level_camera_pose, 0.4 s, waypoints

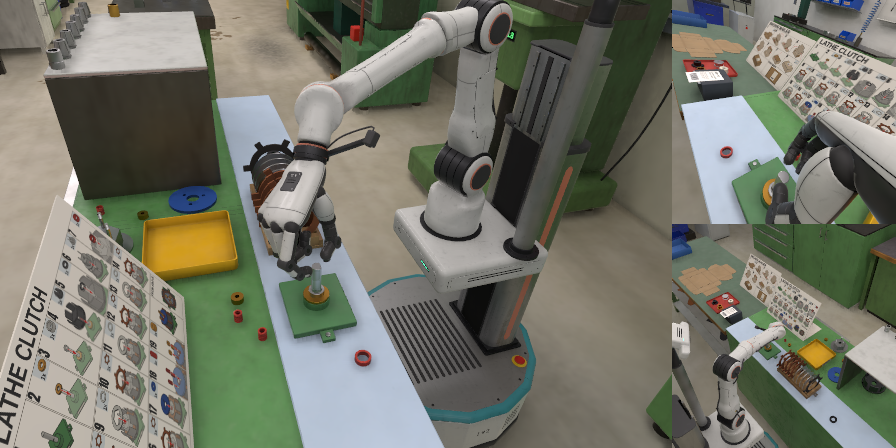R -13 565 640, 26 95 -19, -60 1 -80, 18, tips 24 39 155, 24 94 157, 9 62 105, -14 57 94, -30 55 85. Base. Camera 1498, 2 59 81, 100 -4 0
R497641410526595481440501420018t500500500i500500500m500500500r500500500l500500500 B500500500

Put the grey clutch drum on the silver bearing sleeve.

R497641410527595481440501420112t499452522i507553521m498567571
